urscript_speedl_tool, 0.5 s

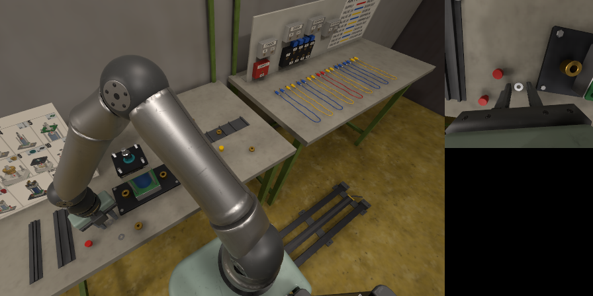R -384 665 217, 0 100 0, 67 0 74, 32. Base. Camera 678, 0 78 63, 100 0 0

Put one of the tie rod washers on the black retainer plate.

speedl(in_tool([-0.001, -0.001, 0.006, 0.00, 0.00, 0.00]), a=5)
rq_move(219)
set_base([0.000, 0.000, 0.000])
